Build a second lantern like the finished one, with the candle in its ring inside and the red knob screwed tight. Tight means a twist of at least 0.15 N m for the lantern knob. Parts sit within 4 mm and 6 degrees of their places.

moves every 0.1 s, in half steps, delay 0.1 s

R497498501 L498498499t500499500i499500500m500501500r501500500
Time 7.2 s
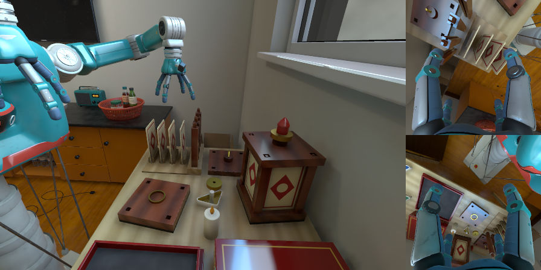C526 R424525330501600500534500594126t500427623i572500623m500572623r428500623e412481259 L475541426501600500466500406126t500573623i573500623m500427623r427500623e427503479

R493496496 L500490496500498500500t500491500i491500500m500509500r509500500
R486494488500498500500 L503480490500496500500t500488500i488500500m500512500r512500500
R471488472500494500500 L507462477500492500500t500489500i489500500m500511500r511500500e527492482
R454482457500492500500 L512442462500488500500t500492500i489500500m500511500r511500500e542482469
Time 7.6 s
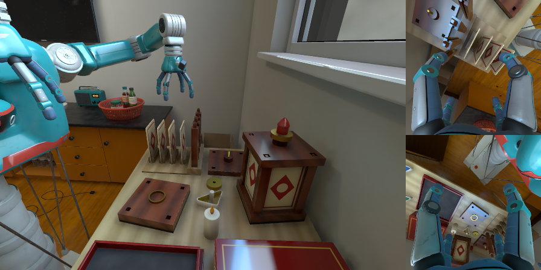C526 R422524328501600500533500594126t500427623i572500623m500572623r428500623e412481258 L475538424501600500468500405112t500563623i563500624m500437624r437500624e429504478

R443480447500492500500 L517434444500482500500t500494500i489500500m500511500r511500500e558482455
R443482445499492502500 L520440427499480502500t500495500i489500500m500511500r511500500e570484441
R453484455499492502500 L525452419500478500500t500495500i496500500m500504500r504500500e570478432
R470488471 L528462411500476500500t500494500i496500500m500504500r504500500e562470428
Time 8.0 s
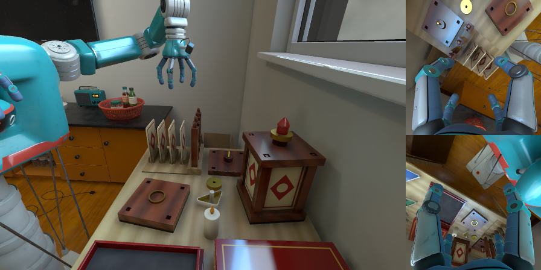C526 R410520317500600500527500596126t500427623i572500623m500572623r428500623e407480247 L480526411500600500482500402092t500555624i551500623m500449623r449500623e441501468

R480492486500498500500 L527474409500476500500t500492500i496500500m500504500r504500500e551462429
R488494492 L528484407501476498500t500499500i493500500m500507500r507500500e545464428
L528490407501476498500t500491499i480500497m500520497r520500497e539464426
L529494405498478499500t500498500i500500499m500500499r500500499e534464423
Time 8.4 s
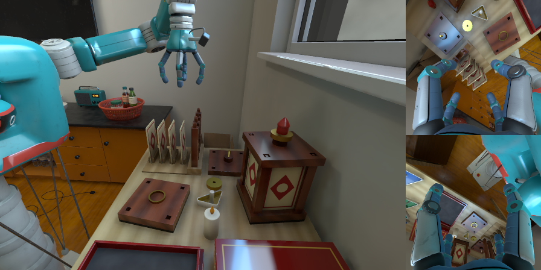C526 R406519313500600500526500597126t500427623i572500623m500572623r428500623e404479242 L486521390500600501500501400081t500549624i545500623m500455623r455500623e453493452

L531496406498478499500t500492499i493500499m500507499r507500499e532474418
L528496407501478498500t500502500i509500501m500491501r491500501e527476413
L528496407501478498500e522478410
R497496501 L528494407499476497500e519486407
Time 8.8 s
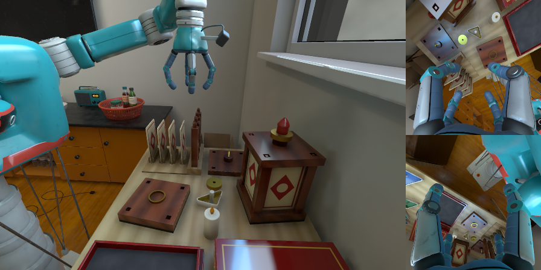C526 R407519313500600500526500597126t500427623i572500623m500572623r428500623e404479242 L493521369499600501517501402072t500544623i541500623m500459623r459500623e460487434

L527496409498476499500
L527496413498480499500
L521496430501484498500
L512496453501488498500
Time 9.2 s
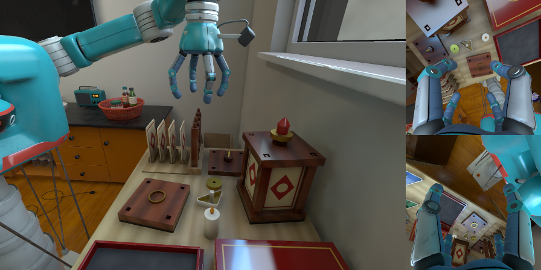C526 R407519313500600500526500597126t500427623i572500623m500572623r428500623e404479242 L499521350499600500534500406079t500546623i546500623m500454623r454500623e463485412

L506496474498492499500
L504496487
hold
R498498499
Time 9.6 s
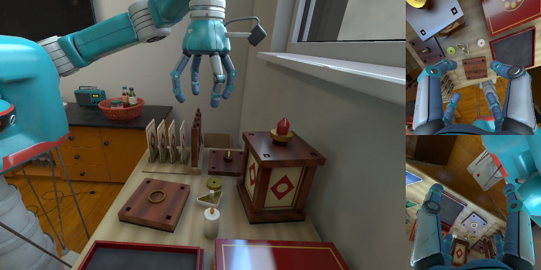C526 R406519313500600500526500597126t500427623i572500623m500572623r428500623e404479242 L501520344500600500538500408079t500546623i546500623m500454623r454500623e463485403

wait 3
L498498499
hold
R497496501
R495494502
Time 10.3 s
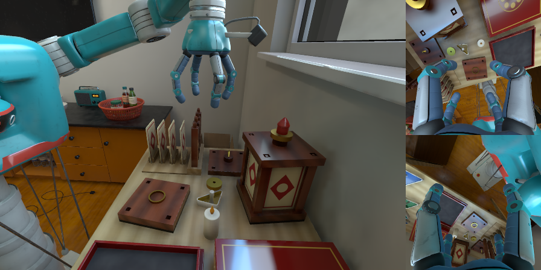C526 R406519313500600500526500597126t500427623i572500623m500572623r428500623e404479242 L501520344500600500538500408079t500546623i546500623m500454623r454500623e463485403

hold
R497498501
hold
Lt500499500i499500500m500501500r501500500
L498502499500502500500t500491500i491500500m500509500r509500500
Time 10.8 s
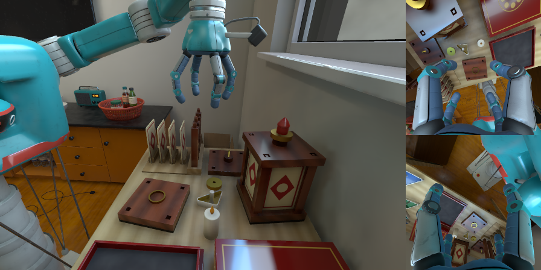C526 R406519313500600500526500597126t500427623i572500623m500572623r428500623e404479242 L501520344500600500538500408079t500546623i546500623m500454623r454500623e463485403

L499508497500506500500t500488500i488500500m500512500r512500500
L501522494500514500500t500488500i488500500m500512500r512500500
L504538488500524500500t500496499i494500499m500506499r506500499
L505550485500530500500t500488497i483500495m500517495r517500495
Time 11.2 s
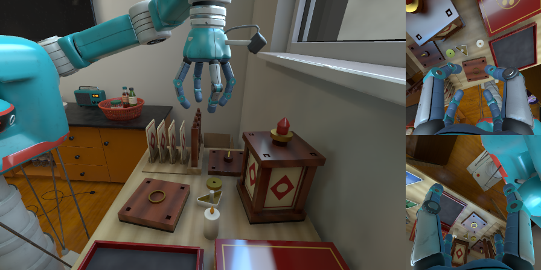C526 R406519313500600500526500597126t500427623i572500623m500572623r428500623e404479242 L501525343500600500531500405056t500534623i535500623m500465623r465500623e463486402

L506554483500532500500t500496499i495500499m500505499r505500499
L504556482501534498500t500490497i486500496m500514496r514500496
L506554483499534497500t500503501i505500502m500495502r495500502
L504556482498534499500t500504502
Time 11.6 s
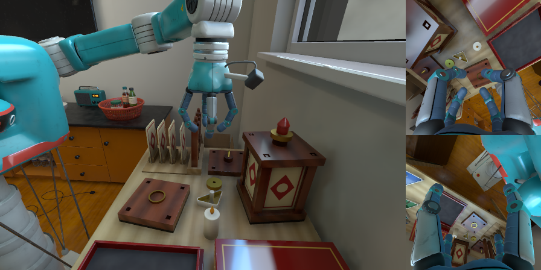C526 R406519313500600500526500597126t500427623i572500623m500572623r428500623e404479242 L503537339500600500506500400036t500526621i523500620m500477620r477500620e465493400

L506558483500534500500
L506562483500534500500
L506566483500534500500
L504572482500534500500
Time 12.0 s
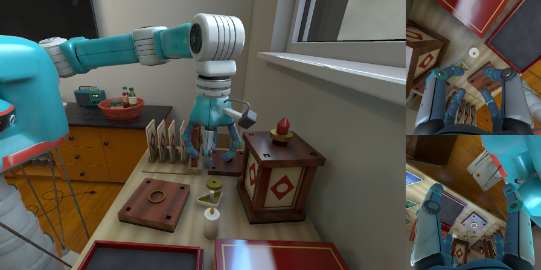C526 R406519313500600500526500597126t500427623i572500623m500572623r428500623e404479242 L505551335500600500480500402048t500531623i531500623m500469623r469500623e465500396

L504580482498532499500
L504586487498528499500
L503584490500520500500
L501566494500512500500
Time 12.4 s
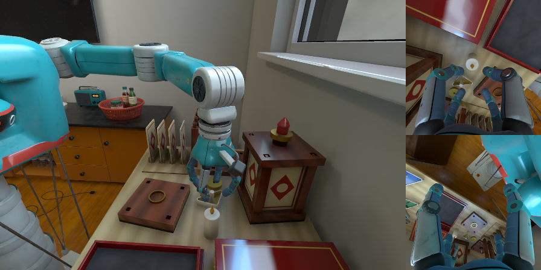C526 R406519313500600500526500597126t500427623i572500623m500572623r428500623e404479242 L506570331500600500458500409049t500531623i531500623m500469623r469500623e465510391

L499542497
L499522502
L499510502
L497504501
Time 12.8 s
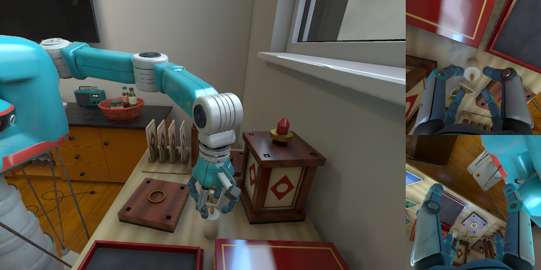C526 R406519313500600500526500597126t500427623i572500623m500572623r428500623e404479242 L507579331500600500455500411049t500531623i531500623m500469623r469500623e464516389

hold
hold
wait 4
L497494501
L497492501
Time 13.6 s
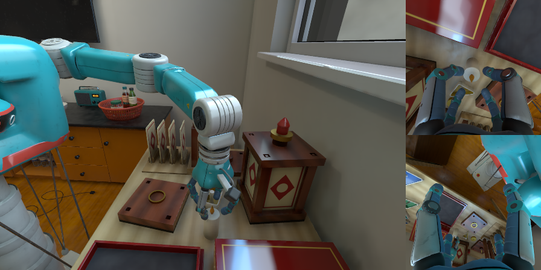C526 R406519313500600500526500597126t500427623i572500623m500572623r428500623e404479242 L506579331500600500455500411049t500531623i531500623m500469623r469500623e464517389

hold
hold
L499500502
L501508503
L501520503
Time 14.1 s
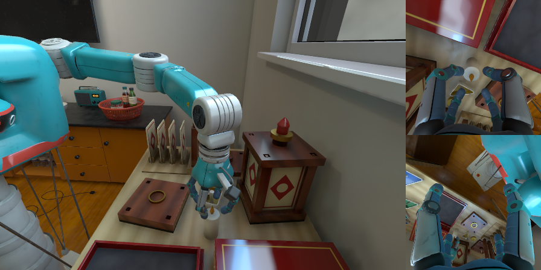C526 R406519313500600500526500597126t500427623i572500623m500572623r428500623e404479242 L506579331500600500455500411049t500531623i531500623m500469623r469500623e464517389

L501536503
L501544503
L501538503
L499526502
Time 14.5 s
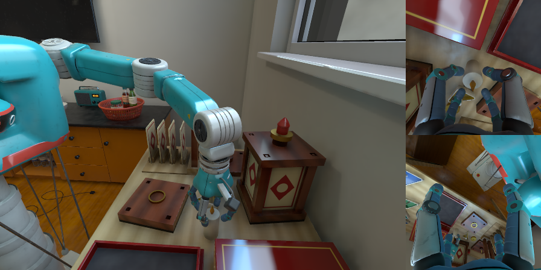C526 R406519313500600500526500597126t500427623i572500623m500572623r428500623e404479242 L507587331500600500455500411049t500531623i531500623m500469623r469500623e463521388

L499514497
L500508496
hold
hold
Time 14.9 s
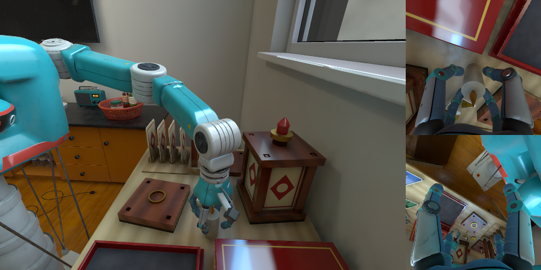C526 R406519313500600500526500597126t500427623i572500623m500572623r428500623e404479242 L507591331500600500455500411049t500531623i531500623m500469623r469500623e462523386

Lt500496500i497500500m500503500r503500500
Lt500495500i496500500m500504500r504500500
Lt500495500i496500500r504500500
Lt500495500i496500500m500504500r504500500
